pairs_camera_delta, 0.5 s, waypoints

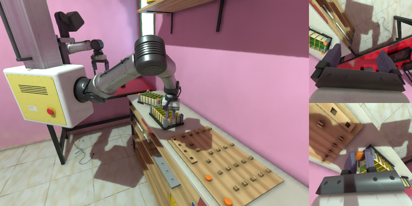R 93 74 840, 1 91 41, -98 -8 19, 24. L -413 -266 1125, 1 91 41, -97 -10 23, 94. Base. Camera 557, -1 -91 -41

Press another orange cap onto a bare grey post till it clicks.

R: position x=-23 y=-6 z=+80 rotation rx=+0.3 ry=+1.9 rz=+1.0 grip=-24 | L: position x=+0 y=+0 z=+0 | base forward=+0 left=+0 turn_left=+0.0
